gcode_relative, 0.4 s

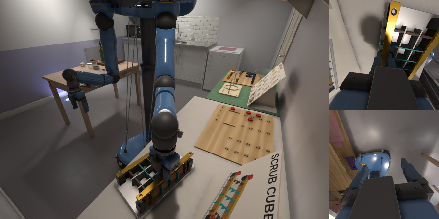R 396 -237 880, 0 0 -100, 0 -100 0, 94. L 614 472 918, 0 0 -100, -35 -94 0, 17. Base. Camera 916 615 1400, -77 -37 -53, -44 90 1

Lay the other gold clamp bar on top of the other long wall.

T2 G91 G1 X-0.1 Y0.4 Z-6.6 A0.0 B0.0 C0.0 S0.2
